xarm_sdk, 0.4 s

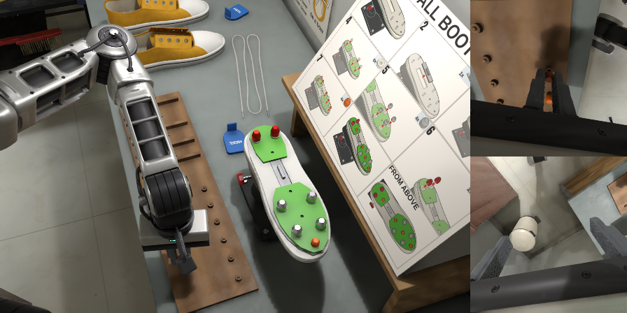R 321 -98 355, 0 0 -100, 0 100 0, 110. L 341 225 46, 0 0 -100, -98 -18 0, 12. Base. Camera 474 -176 873, -5 61 -79, 100 9 0
right.set_servo_cartesian([321.2, -97.7, 355.2, 179.9, 0.0, 179.9])
right.set_gripper_position(850)
left.set_servo_cartesian([341.2, 225.2, 45.9, -179.8, 0.0, -79.5])
left.set_gripper_position(89)
base.move(0.0, 0.0, 0.0)

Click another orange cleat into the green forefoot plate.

right.set_servo_cartesian([321.2, -97.8, 355.2, 179.9, 0.0, 179.9])
left.set_servo_cartesian([371.5, 230.2, 121.7, -180.2, 0.0, -76.3])
left.set_gripper_position(0)
base.move(-0.1, -0.1, 0.0)
